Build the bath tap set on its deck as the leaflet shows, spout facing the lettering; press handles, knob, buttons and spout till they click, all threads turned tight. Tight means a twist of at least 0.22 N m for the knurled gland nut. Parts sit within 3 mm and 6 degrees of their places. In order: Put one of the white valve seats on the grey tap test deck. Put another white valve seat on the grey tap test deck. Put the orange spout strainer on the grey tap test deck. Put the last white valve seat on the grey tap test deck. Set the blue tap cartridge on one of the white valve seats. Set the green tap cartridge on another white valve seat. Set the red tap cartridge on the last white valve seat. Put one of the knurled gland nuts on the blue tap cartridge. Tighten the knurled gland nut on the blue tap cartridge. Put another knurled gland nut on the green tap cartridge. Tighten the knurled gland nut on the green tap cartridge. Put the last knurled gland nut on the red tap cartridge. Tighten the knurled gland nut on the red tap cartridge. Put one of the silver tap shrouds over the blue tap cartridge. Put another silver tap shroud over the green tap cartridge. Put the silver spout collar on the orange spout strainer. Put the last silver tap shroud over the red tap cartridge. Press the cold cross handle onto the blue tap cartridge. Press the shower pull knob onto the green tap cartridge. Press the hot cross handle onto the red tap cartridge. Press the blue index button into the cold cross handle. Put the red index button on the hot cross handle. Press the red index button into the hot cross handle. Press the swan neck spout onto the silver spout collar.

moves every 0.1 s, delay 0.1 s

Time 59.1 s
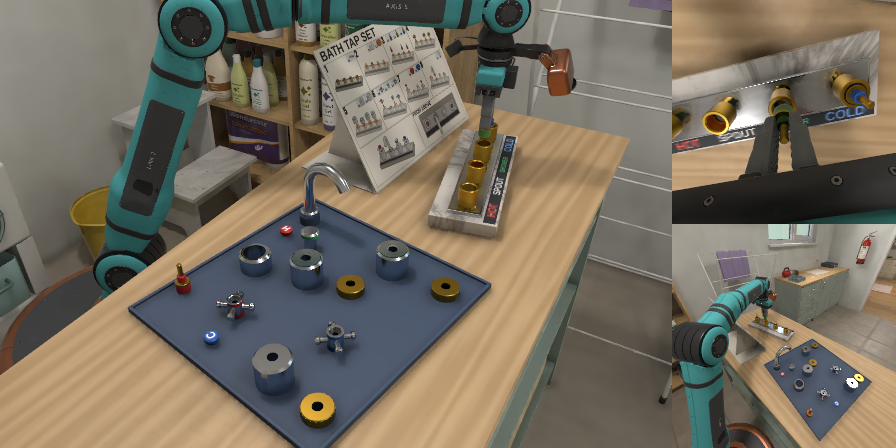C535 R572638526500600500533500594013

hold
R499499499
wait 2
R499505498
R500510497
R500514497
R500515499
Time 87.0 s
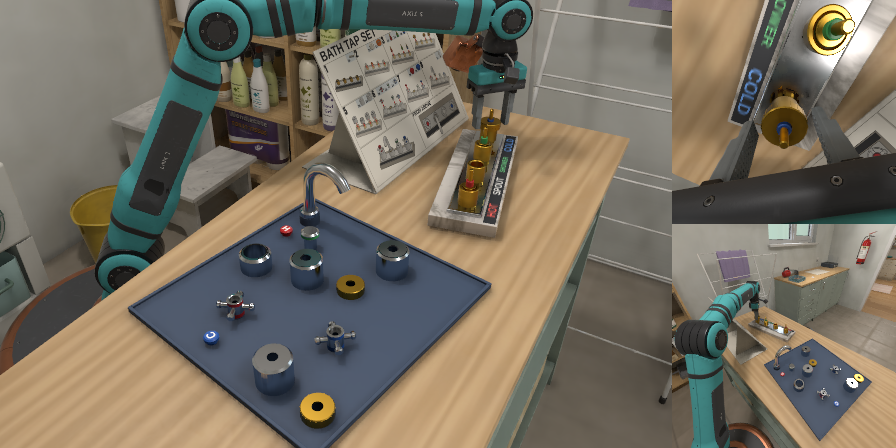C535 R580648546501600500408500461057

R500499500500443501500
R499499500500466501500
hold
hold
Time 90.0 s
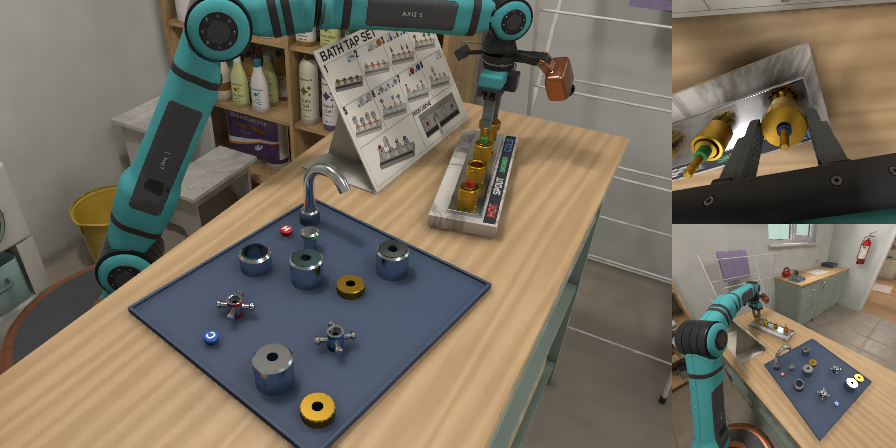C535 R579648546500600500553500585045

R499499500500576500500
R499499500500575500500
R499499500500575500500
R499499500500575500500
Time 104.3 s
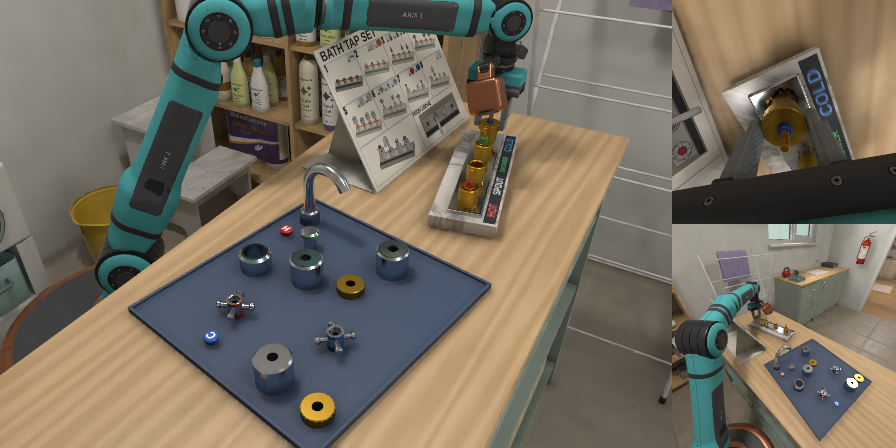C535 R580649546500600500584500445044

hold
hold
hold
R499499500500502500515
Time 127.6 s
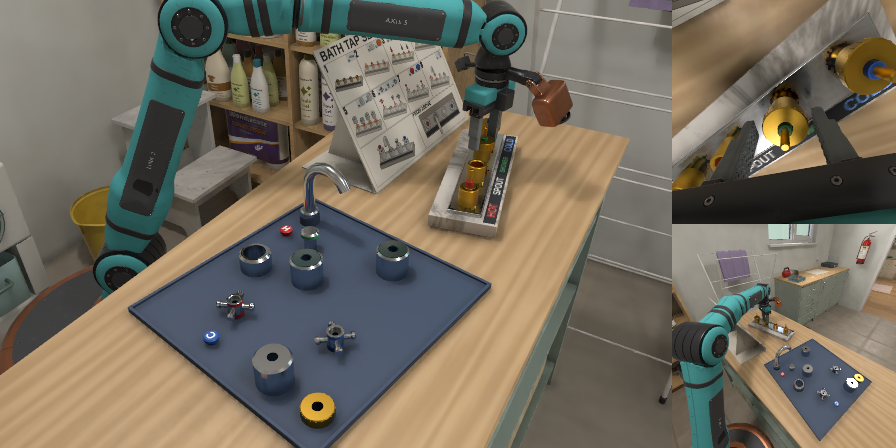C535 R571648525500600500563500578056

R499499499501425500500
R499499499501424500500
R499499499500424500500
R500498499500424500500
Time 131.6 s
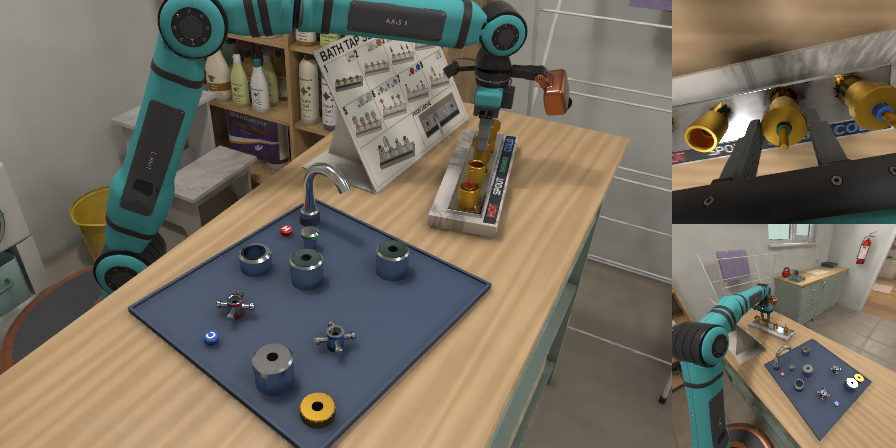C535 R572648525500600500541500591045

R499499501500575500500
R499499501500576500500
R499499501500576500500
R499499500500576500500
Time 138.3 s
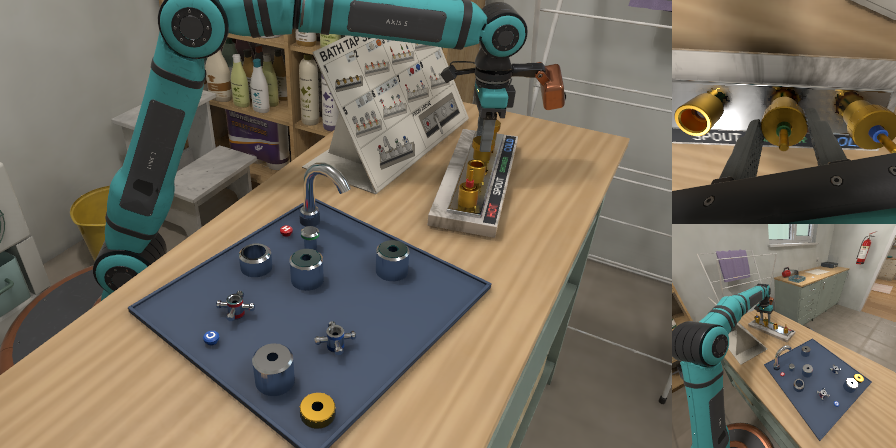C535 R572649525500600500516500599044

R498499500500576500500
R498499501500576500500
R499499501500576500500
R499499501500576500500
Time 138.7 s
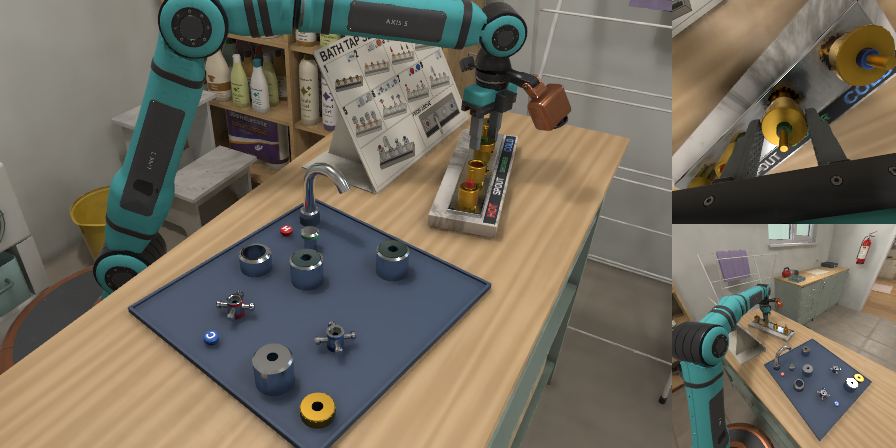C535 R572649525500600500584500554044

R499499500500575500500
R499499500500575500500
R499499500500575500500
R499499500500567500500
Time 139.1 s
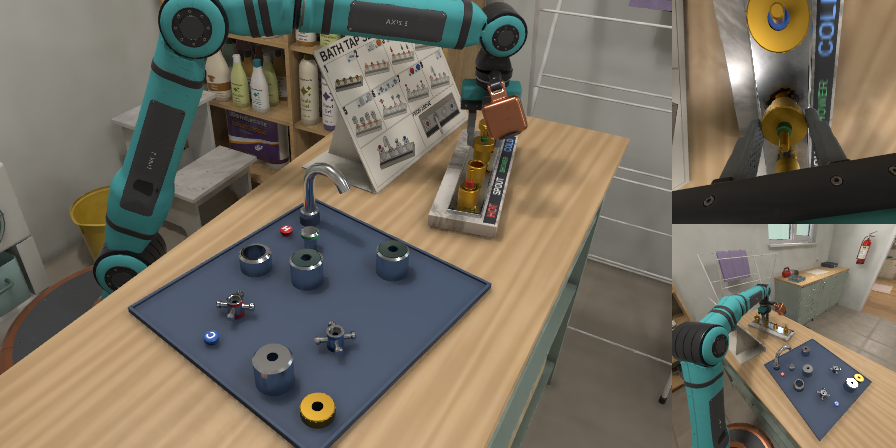C535 R572649525500600500597500474044

R499499500500546500500
hold
hold
hold
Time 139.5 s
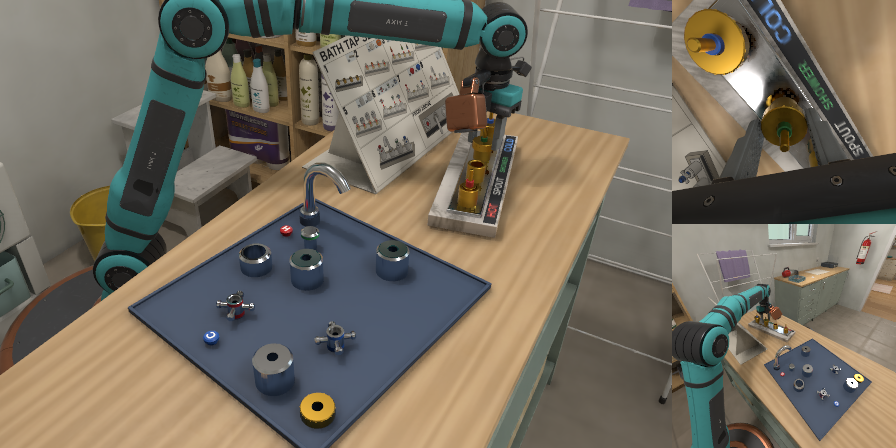C535 R572649525500600500574500433044

hold
hold
R498498500500502500514
hold
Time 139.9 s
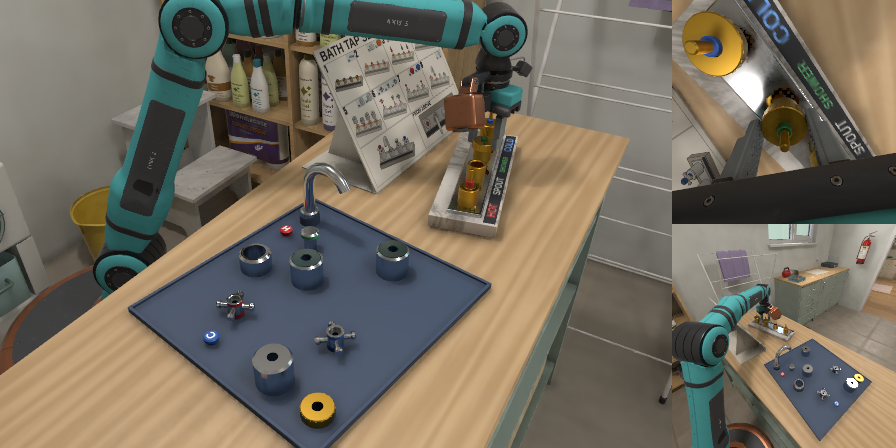C535 R572649525500600500573500431048

R499498500
hold
hold
R499499500
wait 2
R499484499
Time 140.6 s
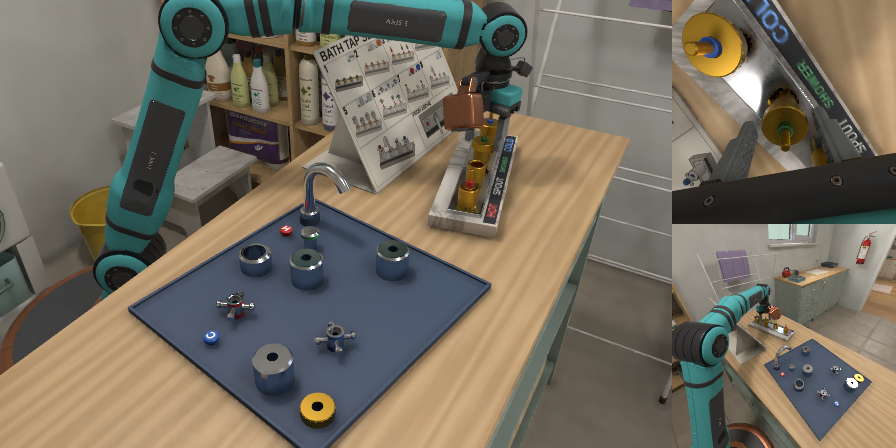C535 R572649525500600500572500430058

R497469496500499500500
R490455483500496500500
R481452466500492500500
R471463447500486500500
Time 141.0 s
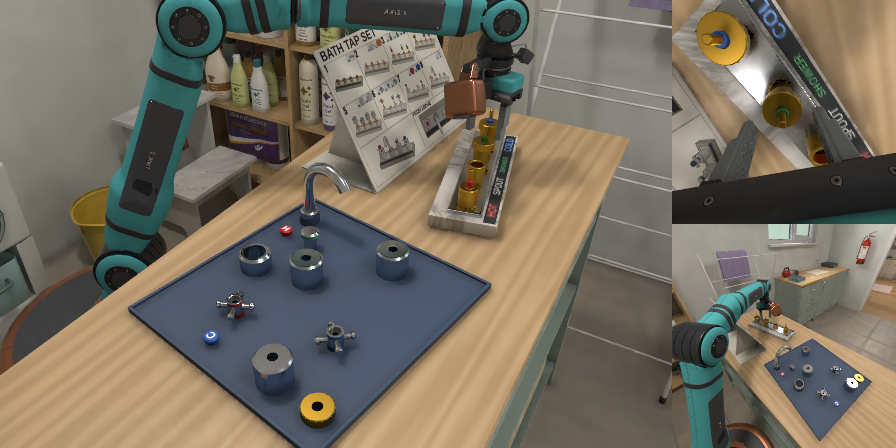C535 R571640523500600500573500432058

R465479434500481500500
R461493427500476500500
R459501424500473500500
R458503423500471500500
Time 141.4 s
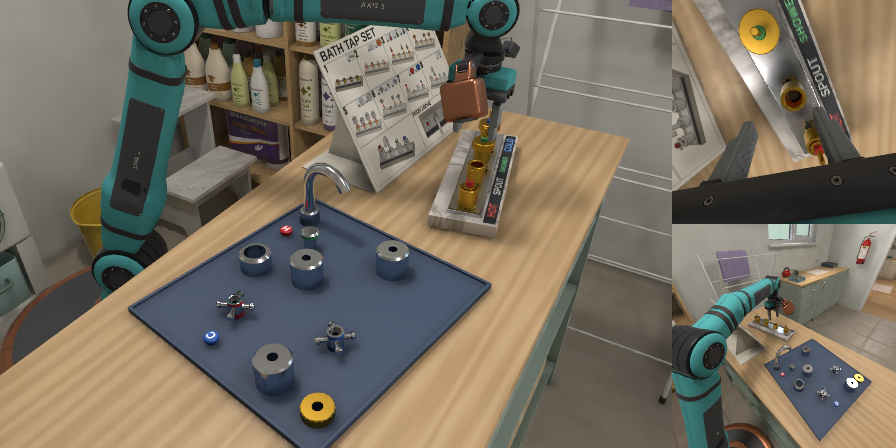C535 R560633502500600500586500449058

R458505422499469500500
R458505422499466500500
R458506422499465500500
R458505422499463500500
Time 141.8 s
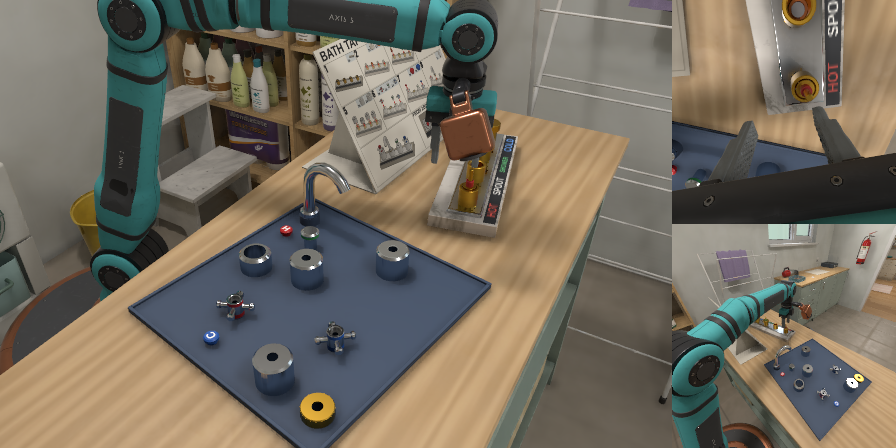C535 R547635478500600501598500481058

R458505422499462500500
R458505422499461500500
R458505422499461500500
R458505422499461500500
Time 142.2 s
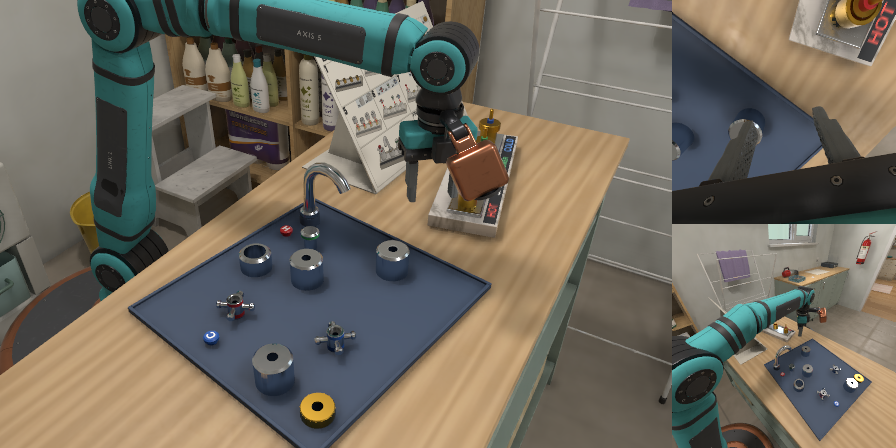C535 R534637453500600501597500522058

R458506422499462500500
R458506423499462500500
R458505423499463500500
R458505423499464500500
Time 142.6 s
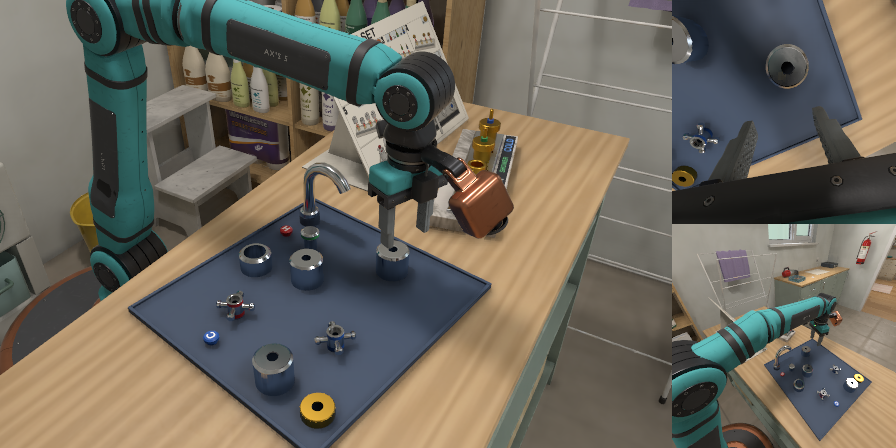C535 R521639429500600501580499561058

R458505423499465500500
R458505423499467500500
R458505423499468500500
R458505423499471500500
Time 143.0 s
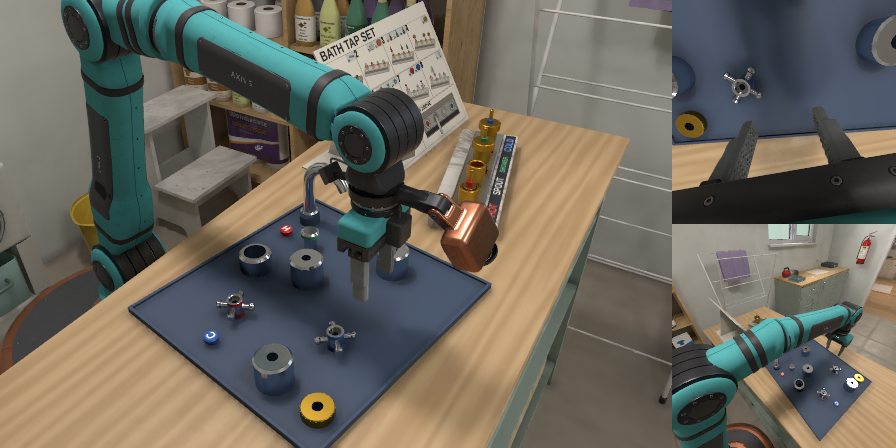C535 R508641404500600501551499586058

R459507424499474500500
R461515429500478500500
R465523437500482500500
R475531455499488500500
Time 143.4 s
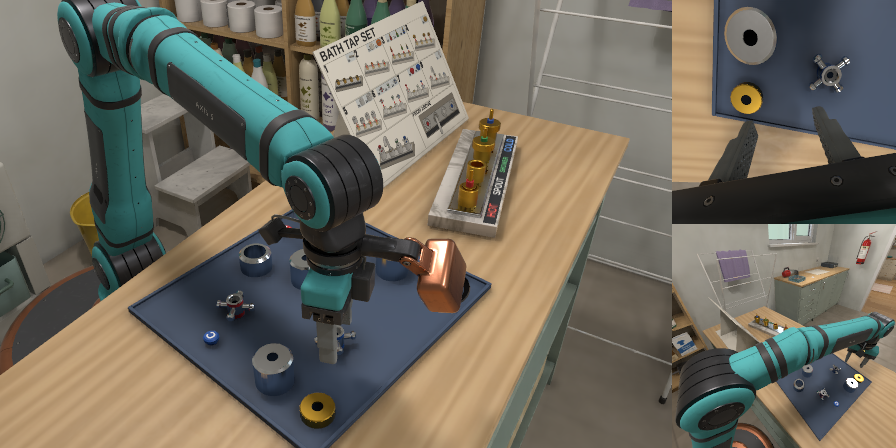C535 R495644381500600501525499597058

R485533474
R493525489499497501500
hold
hold
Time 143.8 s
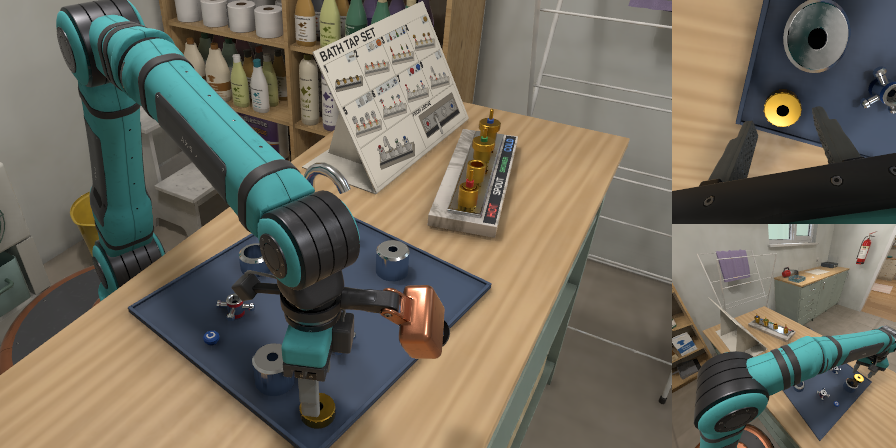C535 R490654371500600500517500599058

hold
hold
R499499501
hold
R499499502
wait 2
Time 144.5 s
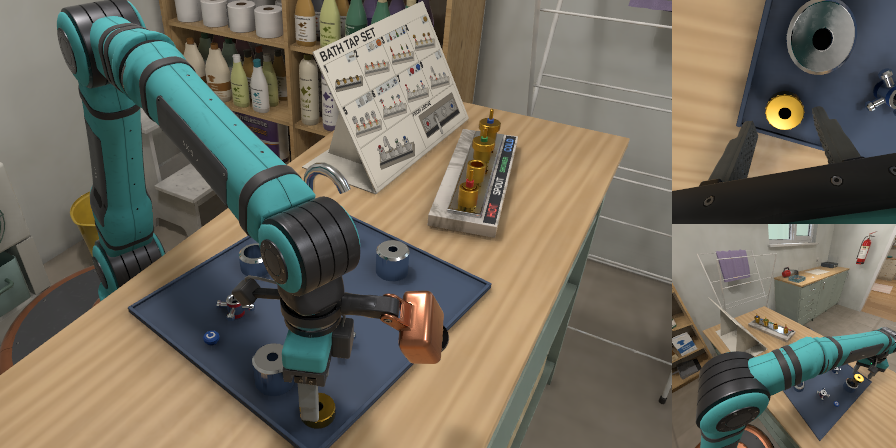C535 R490655371499600500517500599058

R500508502
R500517502
R500523501
R500521501
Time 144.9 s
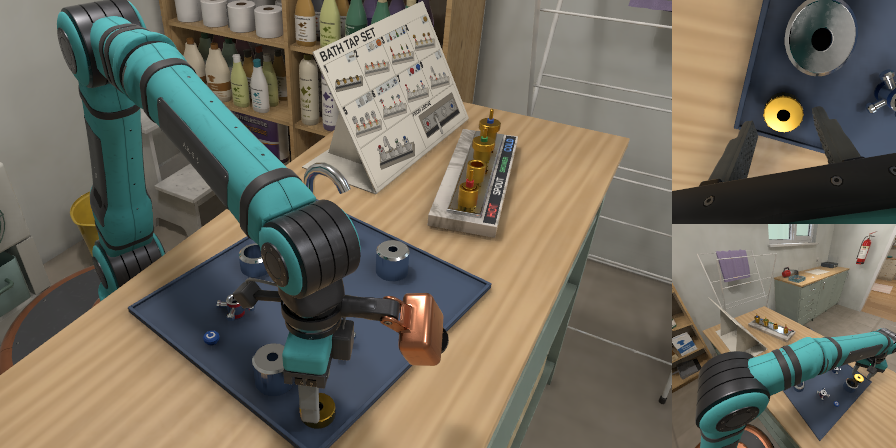C535 R490657372499600500517500599058

R499514501
hold
R499501501
hold
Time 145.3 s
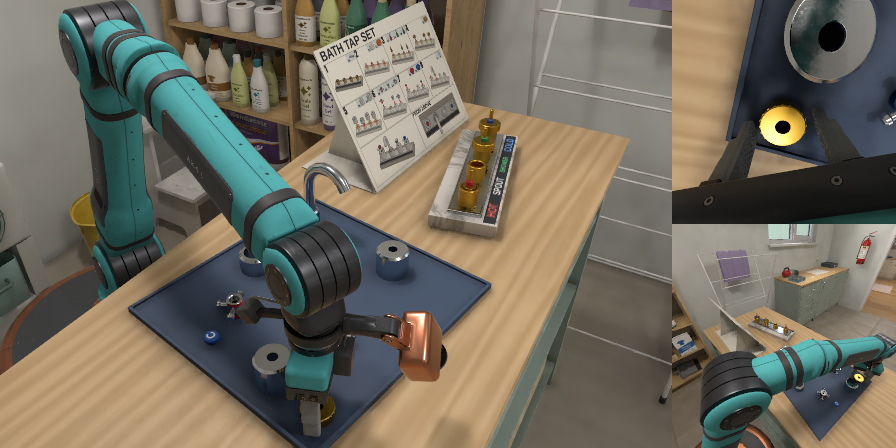C535 R490663372499600500517500599058

hold
R499498501500500500460
R499498501500500500460
R499498501500500500460
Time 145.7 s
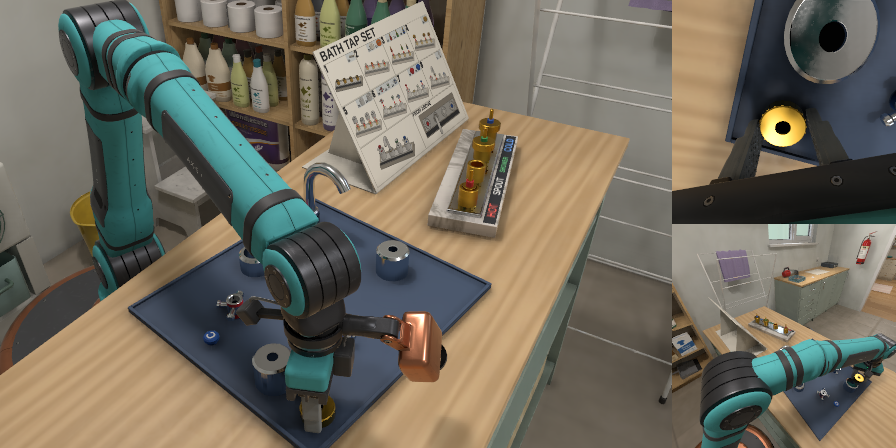C535 R490663372499600500517500599044

R499498501500500499490
R499498501500500499490
R499498501500500500490
hold
hold
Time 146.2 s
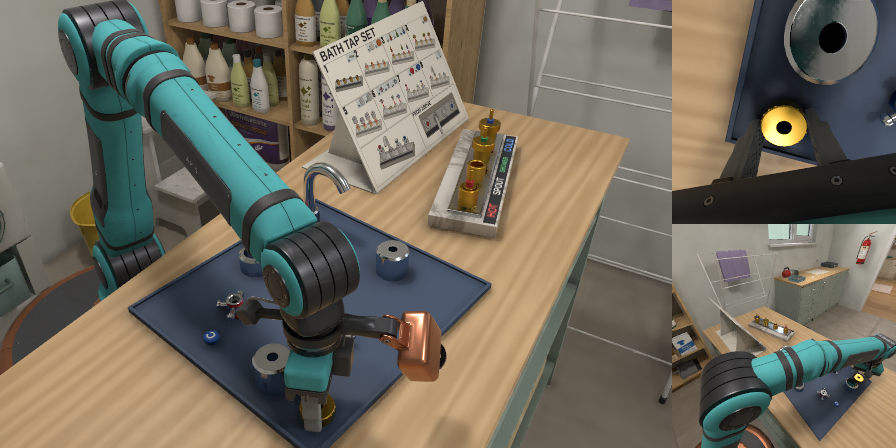C535 R490663372500600500517500599044

hold
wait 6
R502487506500498499500
R507477514500495499500
R517470531500488500500
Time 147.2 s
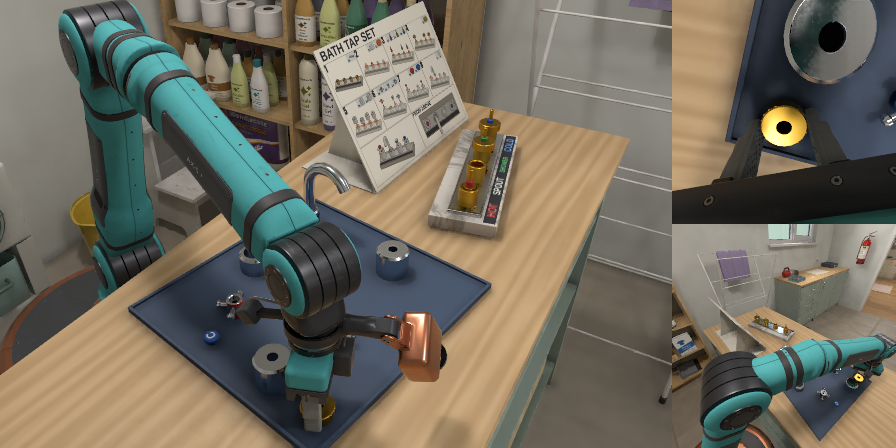C535 R490663372499600500516500599044

R526470547500481500500
R534474559500473500500
R537477566500467500500
R538480569500461500500
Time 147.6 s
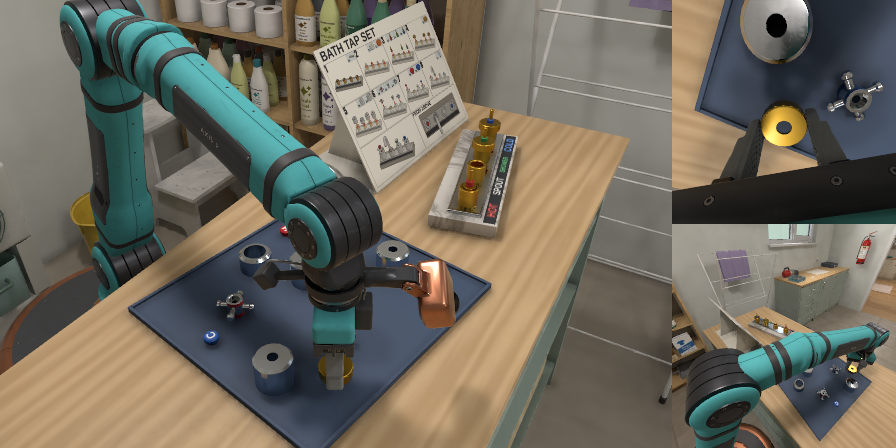C535 R498654384499600500499500600044

R539481570500457500500
R539481570501454499500
R539481570501452500500
R538481569501451500500
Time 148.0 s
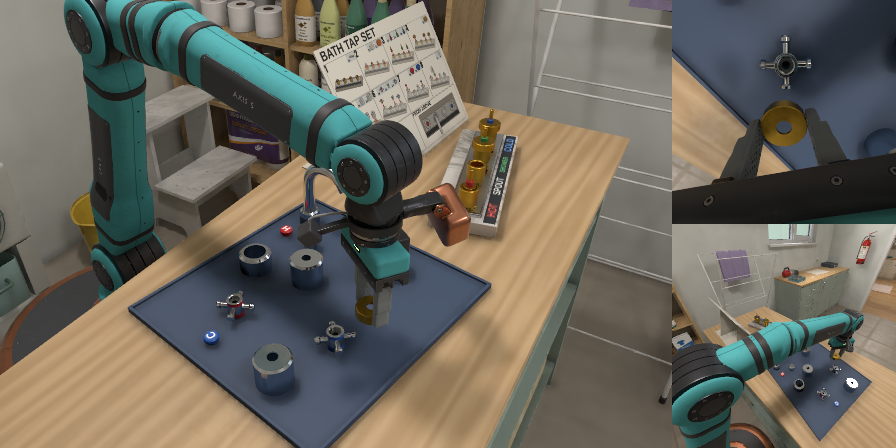C535 R510648405499600499455501589044

R538482568501450500500
R537482567501450500500
R537483566501450500500
R538482567501450500500
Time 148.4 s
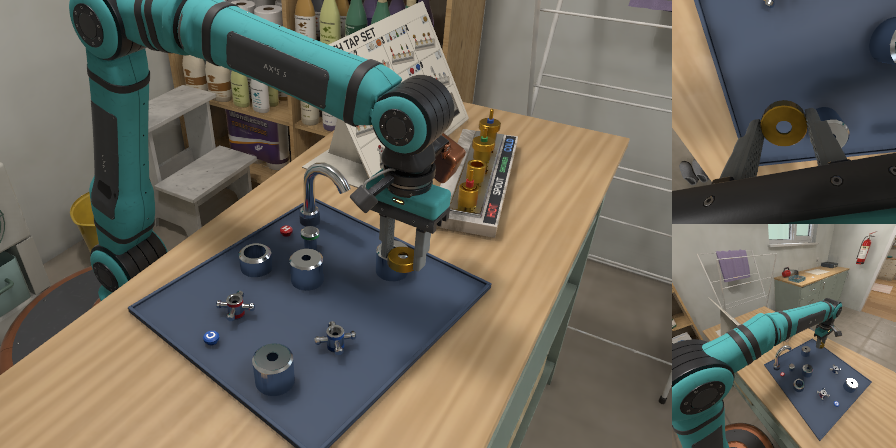C535 R523643426499600499415500553044

R538482568501450500500
R539482569501451500500
R539481570501452500500
R540482571501455500500
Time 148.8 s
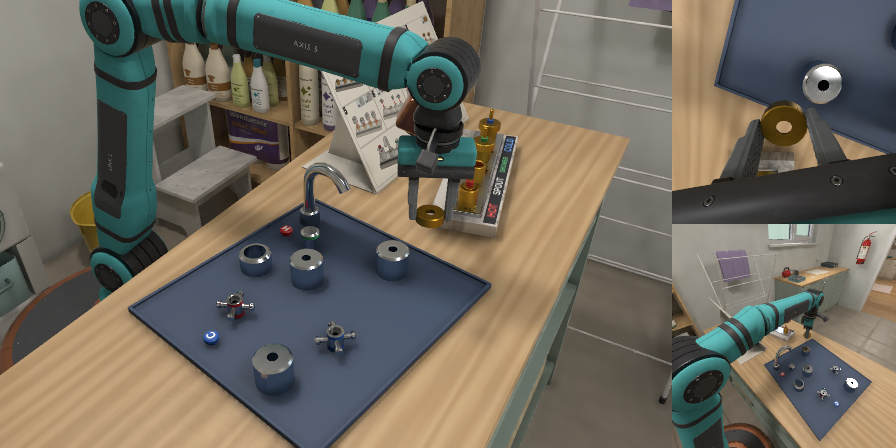C535 R535638447500600499400500502044

R540482571500458500500
R538485568500463499500
R535488563500469499500
R528497551501478500500
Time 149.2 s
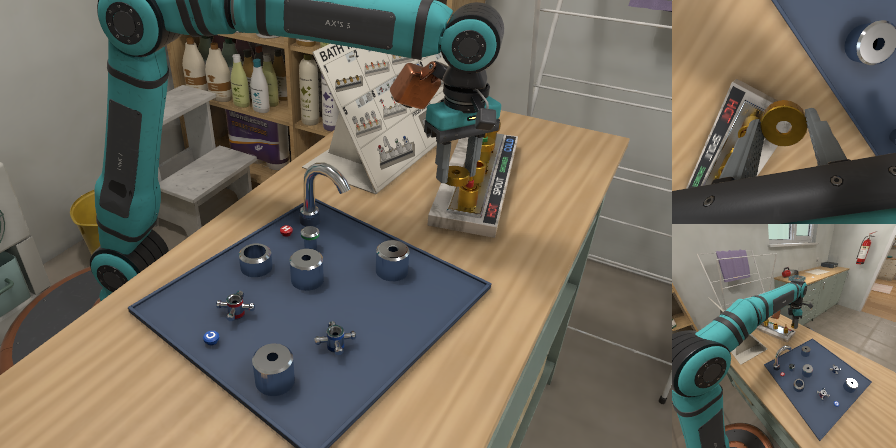C535 R548632469500600499410499456044

R520506537501485500500
R512508522
hold
hold
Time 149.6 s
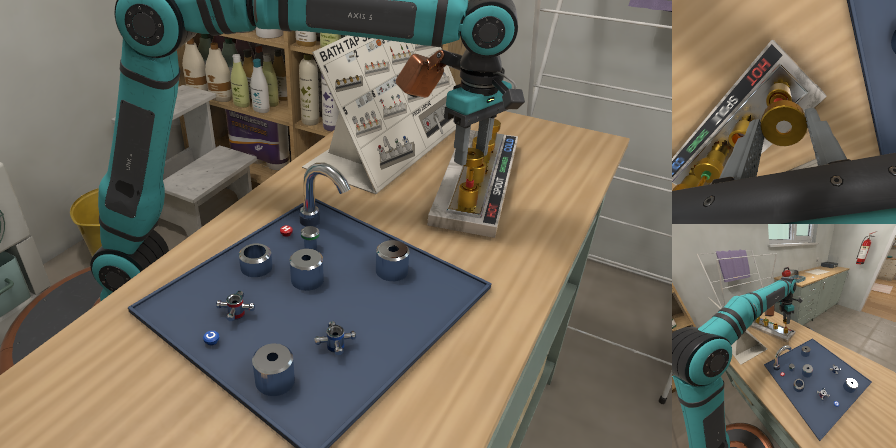C535 R556633482500600500421500438044

hold
hold
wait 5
R500508499
R501517497
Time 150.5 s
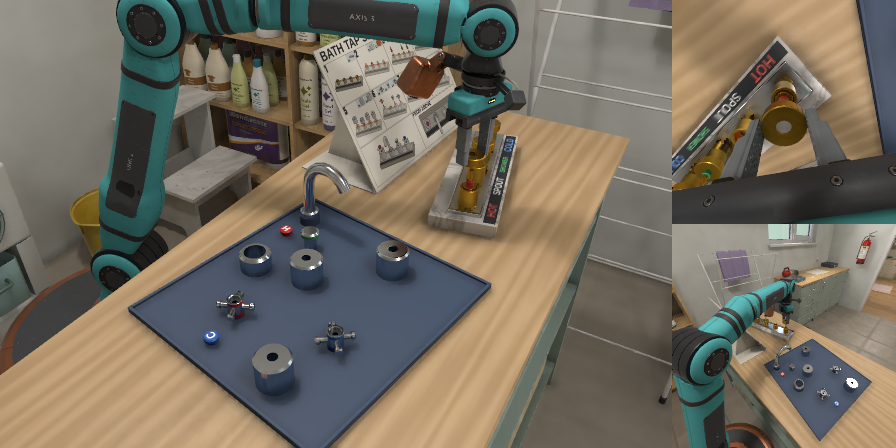C535 R557634483500600500422500437044

R501525497
R500526499
R499523500
R499519501
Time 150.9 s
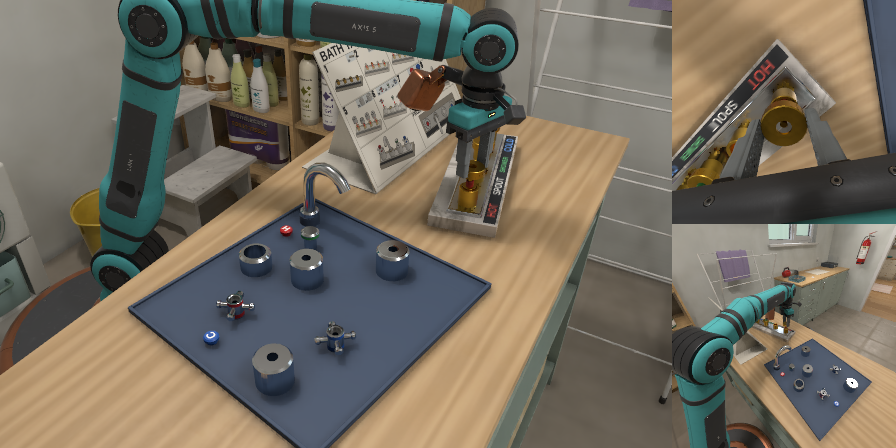C535 R557641482500600500422500437044

R499516501
R499513501
R499509501
hold
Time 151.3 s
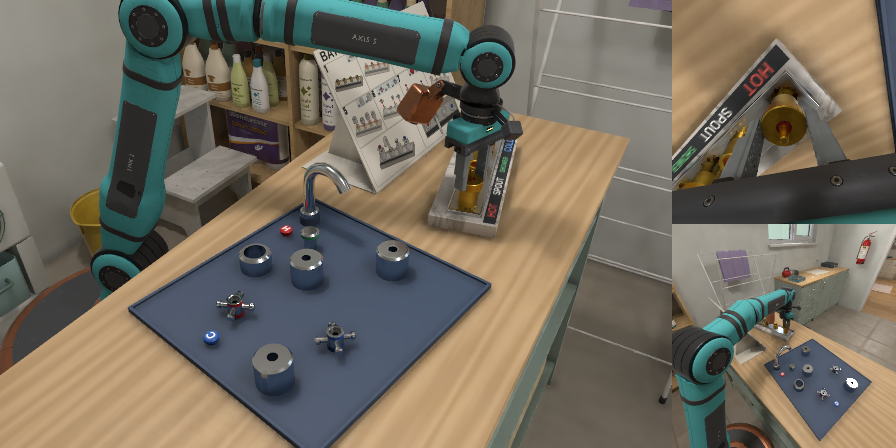C535 R557647482500600500422500437044

R499501500
hold
hold
R499500500500523500500
R499500500500546500500
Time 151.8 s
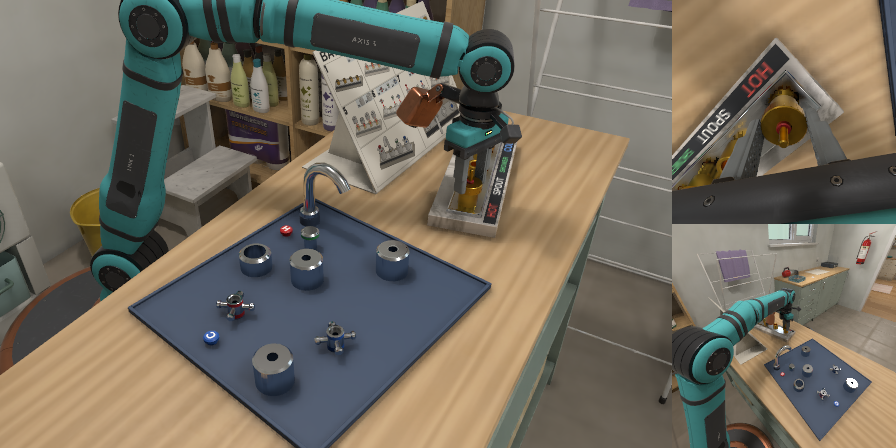C535 R557648482500600500422500437044

R499500500500565500500
R499500499500572500500
R499500499500575500500
R498500499500576500500
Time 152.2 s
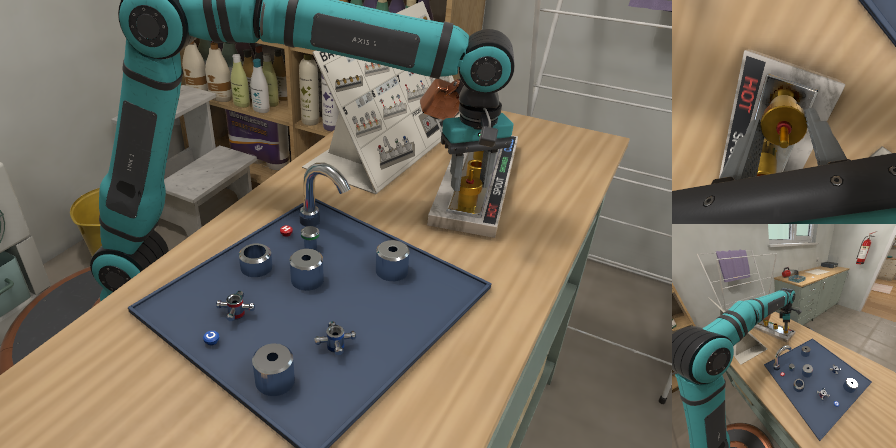C535 R557648482500600500401500490044

R498500500500576500500
R498500500500576500500
R498500500500576500500
R498500500500577500500
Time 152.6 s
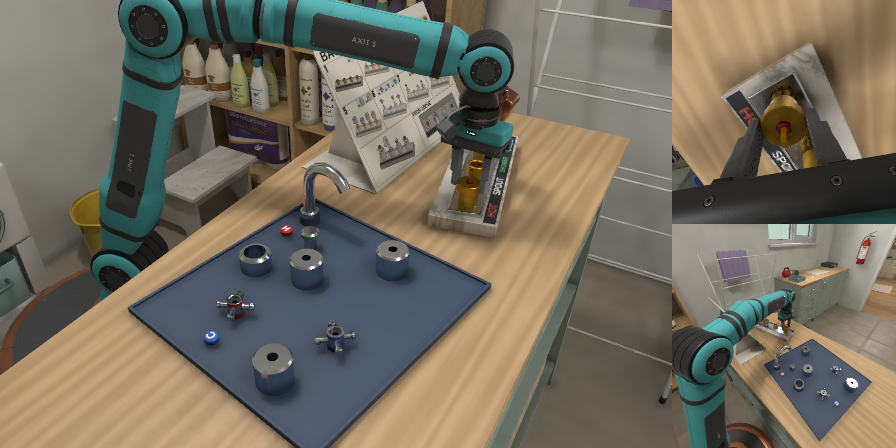C535 R557648482500600500425500566044

R498499500500577500500
R498499500500577500500
R498499500500576500500
R498499500500576500500
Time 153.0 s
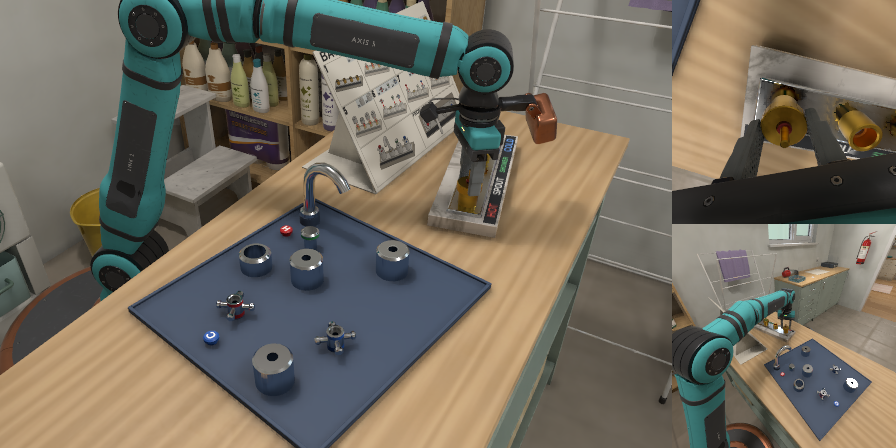C535 R557648482500600500499500600044

R498499501500576500500
R498499501500576500500
R498499501500576500500
R498499501500576500500
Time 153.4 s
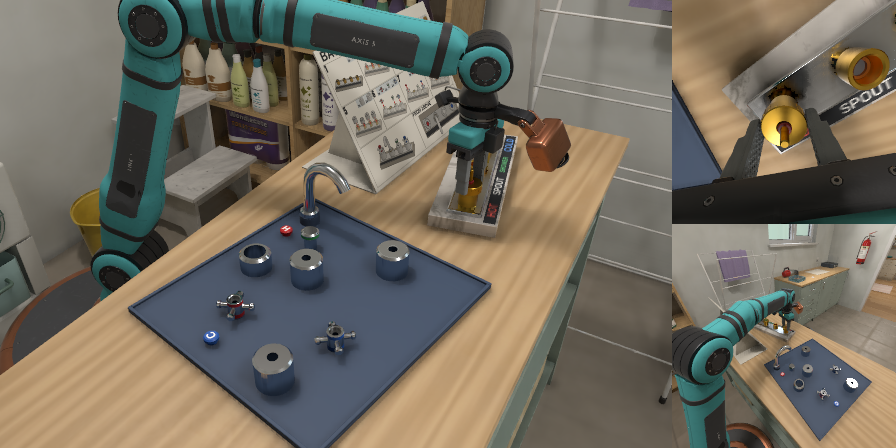C535 R557648482500600500574500568044

R498499501500577500500
R499499501500577500500
R499499501500576500500
R499499501500576500500
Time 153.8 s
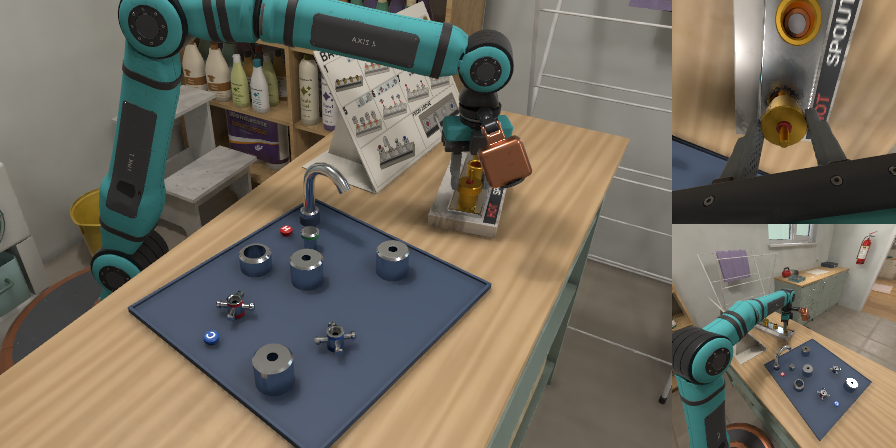C535 R557648482500600500600500491044

R499499501500574500500
R499499501500555500500
R499499501500533500500
hold
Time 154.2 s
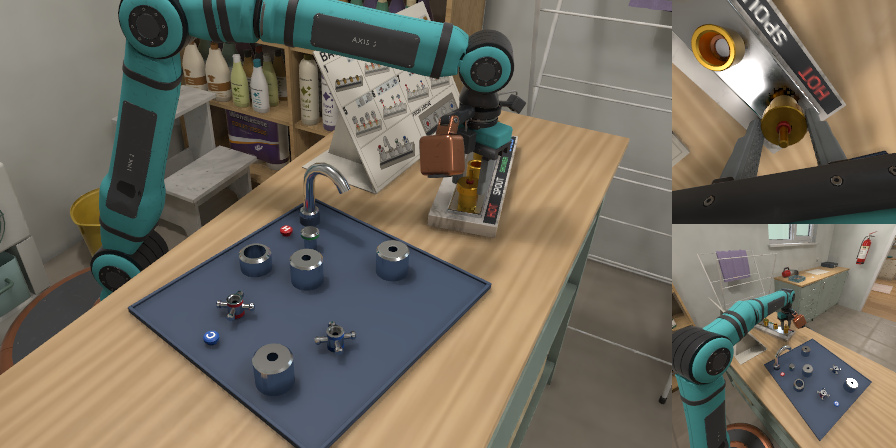C535 R557648482500600500564500423044

hold
hold
hold
R499499501500500500513
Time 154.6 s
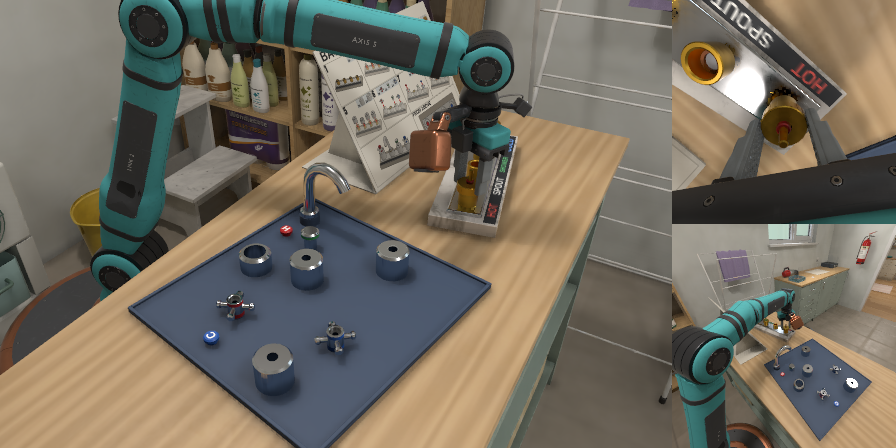C535 R557648482500600500554500416044

hold
hold
hold
R499498500500498500500
R499498501500479500500
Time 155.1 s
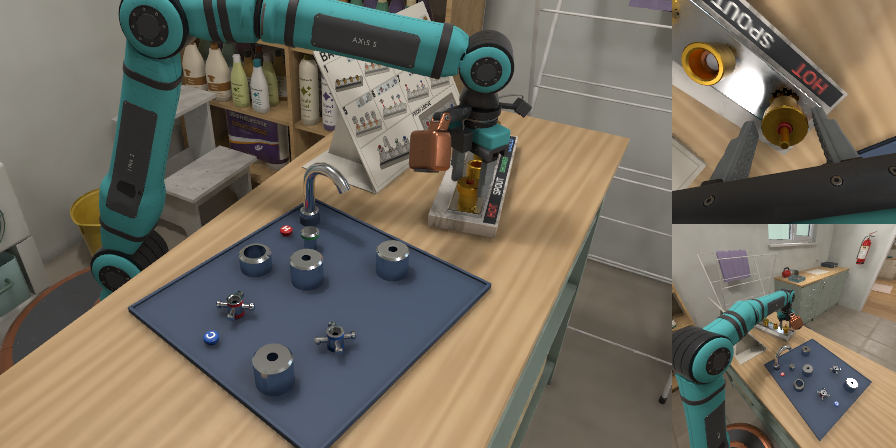C535 R557648483500600500554500416057

R499499501500457500500
R498499501500438500500
R498499501500429500500
R498498501500426499500
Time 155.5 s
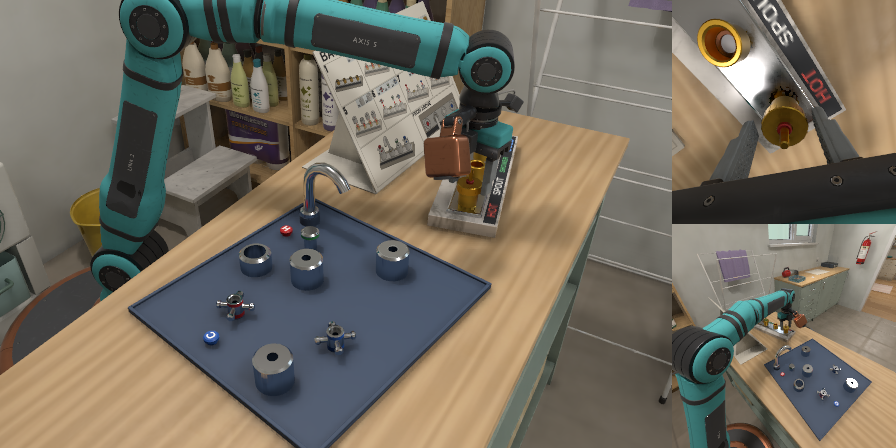C535 R557648483500600500580500440057

R498498500500425499500
R498498500500424499500
R498499500500424500500
R498499500500424500500
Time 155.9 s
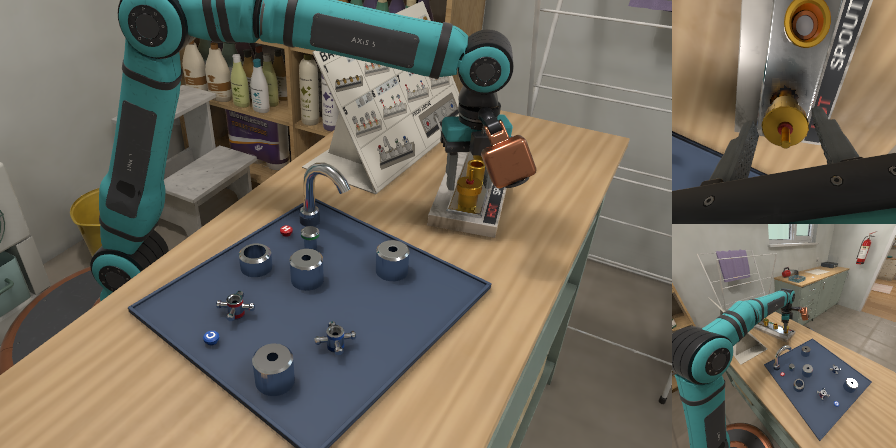C535 R557648483500600500598500518057

R499499500500425500500
R499499500500425500500
R499498499501425500500
R499499499501424500500
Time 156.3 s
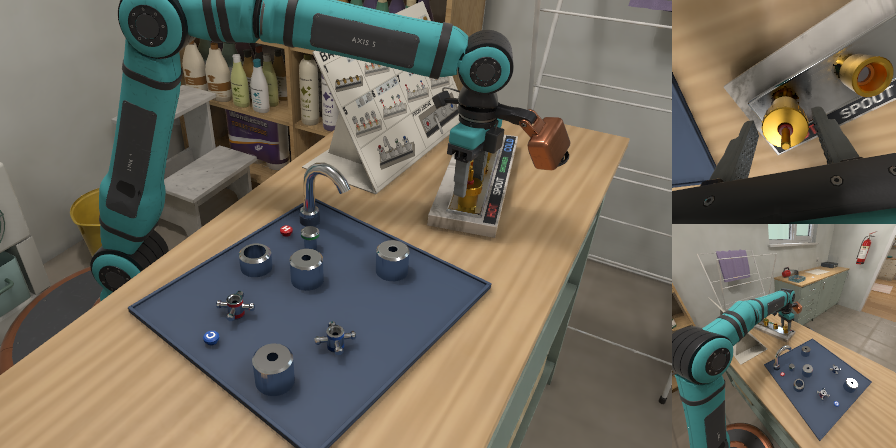C535 R556648482499600500553501585057

R499498499501424500500
R499499500500424499500
R500498500500425499500
R500499500500425500500
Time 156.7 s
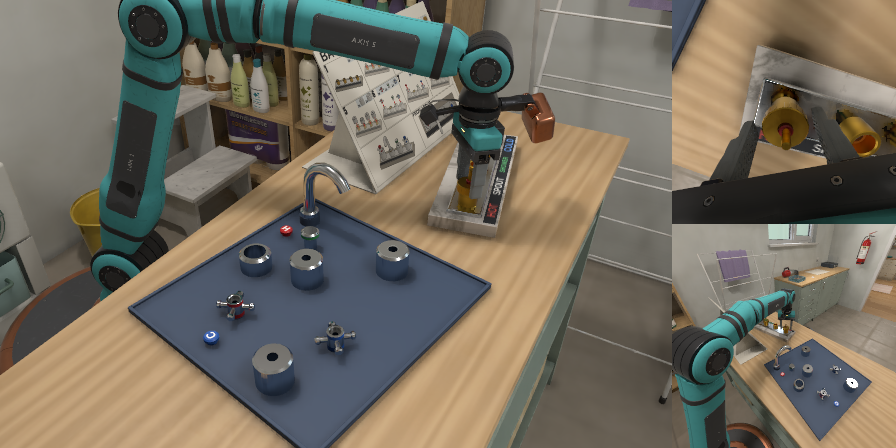C535 R556648482500600500472500596057

R500499500500425500500
R500499500500424501500
R500498500500424501500
R500498501500424501500
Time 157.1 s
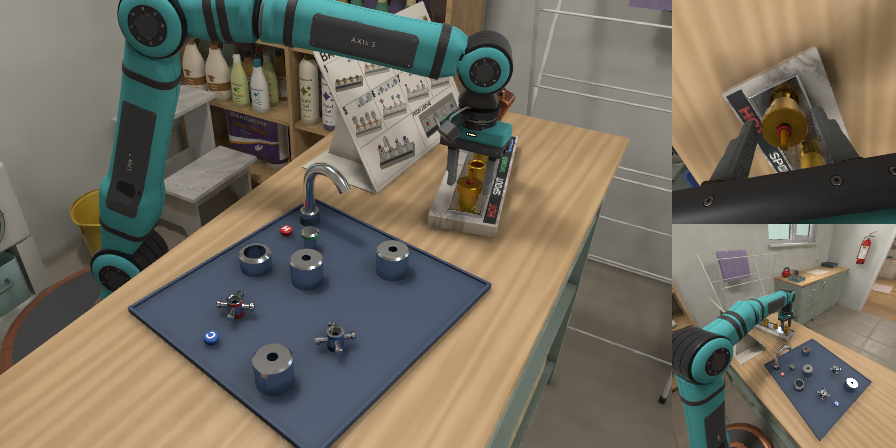C535 R557648482500600499410500544057

R501499501500425500500
R500499501500426500500
R500499501500443500500
hold
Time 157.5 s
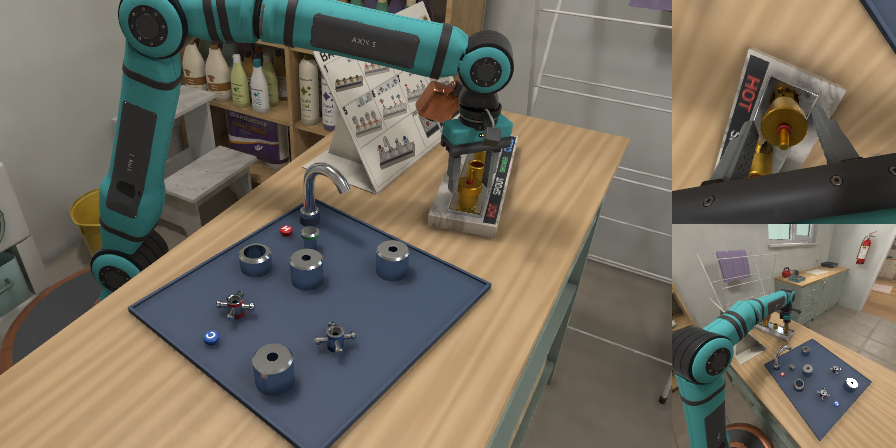C535 R557648482500600500407500463057

hold
R499499501500496501500
hold
hold
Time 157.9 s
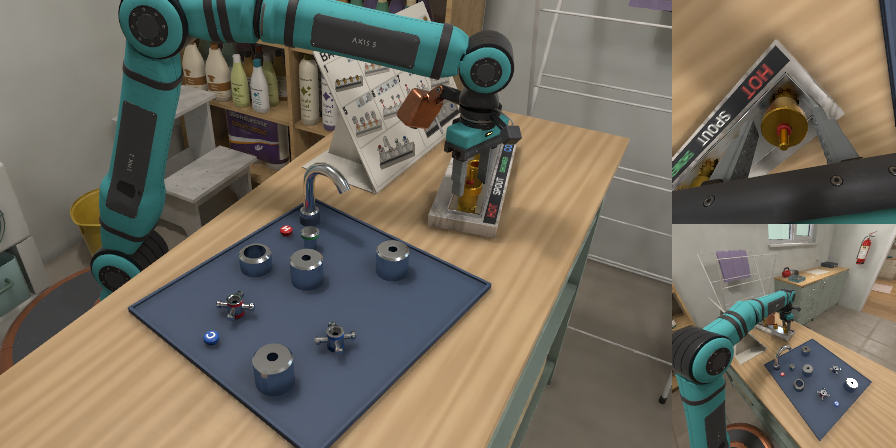C535 R557648482500600500422500438057

R499498500500500500460
R499498500500500500460
R499498500500500500460
R499498501500500500490
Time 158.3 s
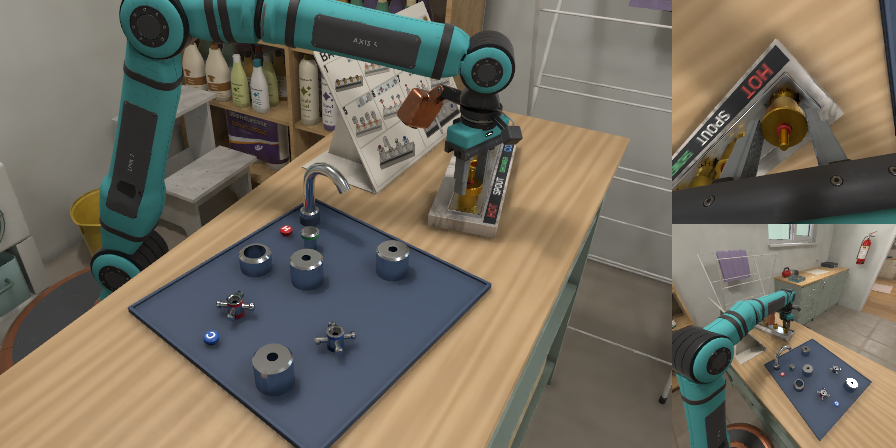C535 R557648482500600500422500437045

R499498501500501500490
R499498500500519500490
R499498500500541500500
R498498500500561500500
R498498500500570500500
